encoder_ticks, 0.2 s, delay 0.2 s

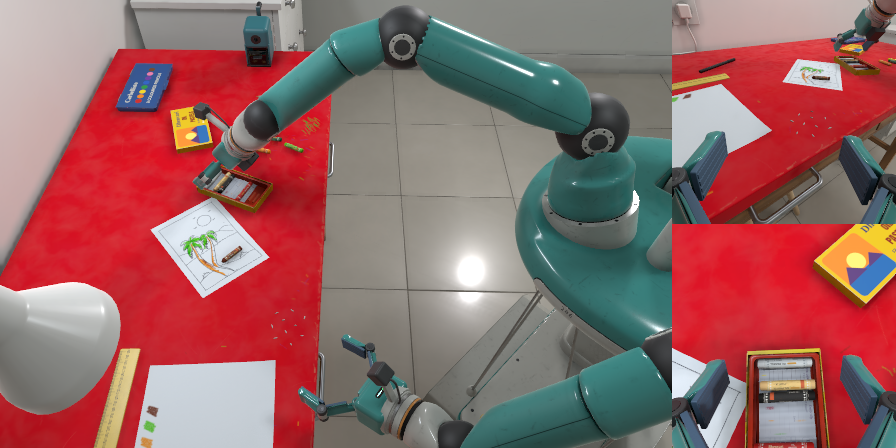R joints 52 48 69 109 -21 74, 450 -768 46, 22 -59 -78, -93 -36 0, 96. L joints -19 88 60 97 49 34, 591 -269 67, 16 -97 -17, -99 -17 0, 96. Torso joints 510. Camera 830 12 843, -44 -47 -76, -73 69 0
2635,2593,2833,3288,1814,2891,96,1834,3044,2729,3154,2610,2436,96,510

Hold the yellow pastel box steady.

2642,2628,2820,3236,1829,2938,96,1834,3044,2729,3154,2611,2435,96,510
